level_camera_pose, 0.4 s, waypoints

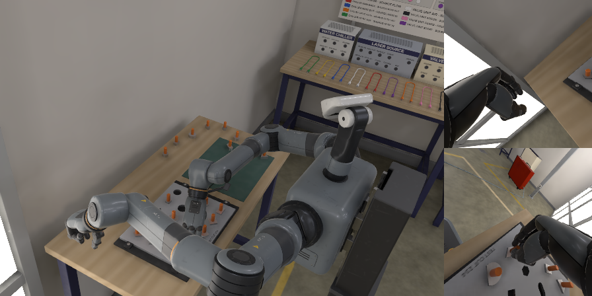R 18 993 881, 0 100 -1, -16 -1 -99, 4, tips 17 35 123, 24 56 124, 6 56 124, -13 42 57. L -270 856 723, 0 100 0, 83 0 -56, 23, tips 17 -27 124, 25 -66 125, 6 -66 124, -13 -40 66. Base. Camera 1043, 6 58 81, 99 -10 0
R504748470500600499484499401004t500500500i500500500m500500500r500500500 L432714431500600500583500444023t500500500i500500500m500500500r500500500 B500500500

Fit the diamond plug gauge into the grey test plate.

R504746470500600501484501401013t500494500i501506500m500507500r500499500 L433714431500600500582500443023i500500501m500500501
